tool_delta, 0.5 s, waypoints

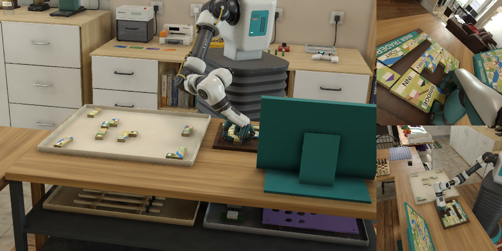R 197 698 1712, 1 100 0, 99 -1 -16, 21, tips 17 22 107, 18 70 109, 7 45 63, -10 43 56, -22 42 51. Base. Camera 708, 1 35 94, 100 -3 0

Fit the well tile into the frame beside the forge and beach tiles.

R500499483500500501499t501501499i499501499m499499511r500497507l500499506 B500500500
